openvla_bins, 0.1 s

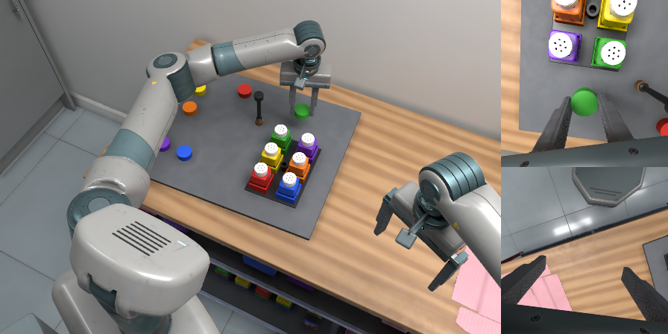R 294 165 916, 2 56 83, -59 -66 46, 128. L 146 -161 1376, 3 55 84, -99 -9 9, 42. Base. Camera 1958, -2 -56 -83

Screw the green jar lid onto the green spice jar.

128 128 128 128 128 128 255 119 132 118 127 109 100 76 128 128 128
